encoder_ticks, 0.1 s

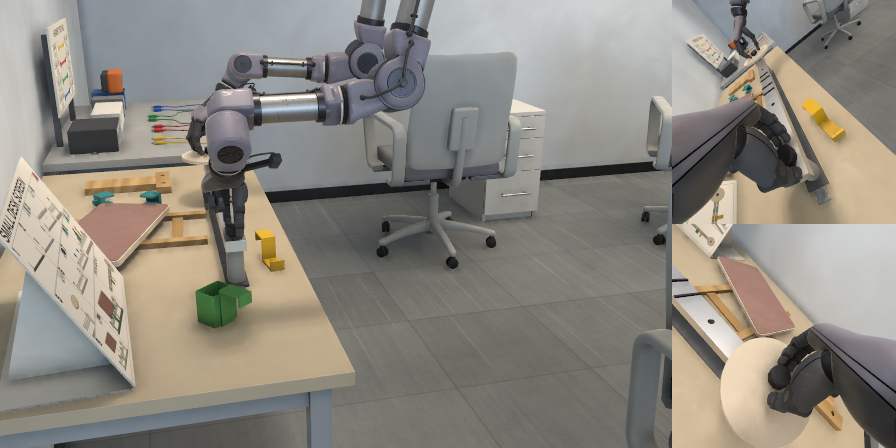R joints 2 5 93 18 -61 -23, 483 -264 892, -1 0 -100, 94 34 -1, 40, tips 15 19 124, 23 75 125, 5 74 125, -12 42 59, -27 39 54. L joints 12 14 77 51 -88 -86, 438 276 866, -1 0 -100, -13 99 0, 40, tips 18 -20 124, 23 -73 125, 5 -76 125, -12 -41 59, -27 -39 54. Torso joints 628. Base. Camera 451 1587 1336, -15 -93 -34, -99 16 -1
2069,2102,3102,2255,1360,1787,40,15,19,124,23,75,125,5,74,125,-12,42,59,-27,39,54,2182,2212,2928,2629,1049,1065,40,18,-20,124,23,-73,125,5,-76,125,-12,-41,59,-27,-39,54,628,0,0,2048

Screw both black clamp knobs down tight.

2149,2176,3028,2517,1209,1423,43,15,18,124,23,76,125,5,75,125,-12,41,64,-27,38,58,2135,2218,2985,2627,1129,1182,42,16,-18,124,23,-75,125,5,-75,125,-12,-40,64,-27,-37,58,628,0,0,2048
